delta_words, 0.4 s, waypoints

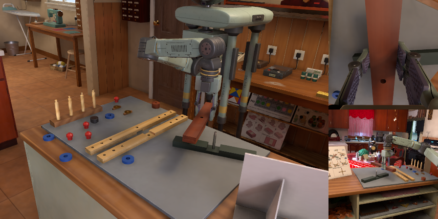R 170 425 927, 0 100 1, 93 0 -37, 43. Base. Camera 556, 2 41 91, 100 -4 0

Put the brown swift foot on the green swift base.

R right 44 down 7 near 30 tipnear 1 ccw 4 close 10
